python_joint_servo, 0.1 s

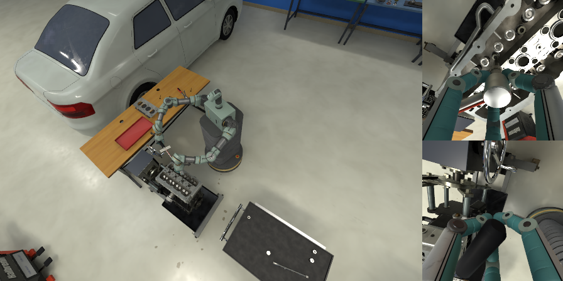R joints 106 31 -113 75 121 -79 -116, 656 -217 949, 25 5 -97, -97 0 -25, 3, tips 0 -8 146, 9 5 146, -9 5 146. L joints 87 21 -68 62 113 -125 -10, 666 190 977, 17 5 -98, 1 100 5, 15, tips 0 24 145, 12 -4 146, -9 -3 145. Torso joints 322. Base. Camera 685 885 2515, -25 -43 -87, -78 62 -9
right.servo_j([1.844, 0.541, -1.972, 1.305, 2.115, -1.373, -2.022])
right.gripper.move(0.003)
right.move_thumb(0.000, -0.008, 0.146)
right.move_index(0.009, 0.005, 0.146)
right.move_middle(-0.009, 0.005, 0.146)
left.servo_j([1.520, 0.372, -1.191, 1.089, 1.972, -2.187, -0.179])
left.gripper.move(0.015)
left.move_thumb(0.000, 0.024, 0.145)
left.move_index(0.012, -0.004, 0.146)
left.move_middle(-0.009, -0.003, 0.145)
torso.move(0.322)
base.move(0.000, 0.000, 0.000)

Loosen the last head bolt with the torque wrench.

right.servo_j([1.908, 0.584, -1.996, 1.435, 2.116, -1.387, -1.881])
right.gripper.move(0.000)
right.move_thumb(0.000, -0.004, 0.144)
right.move_middle(-0.009, 0.000, 0.145)
left.servo_j([1.554, 0.373, -1.197, 1.098, 2.024, -2.235, -0.199])
left.gripper.move(0.026)
left.move_thumb(-0.001, -0.012, 0.123)
left.move_index(-0.013, 0.017, 0.123)
left.move_middle(0.020, 0.022, 0.113)
base.move(0.000, 0.000, 0.001)
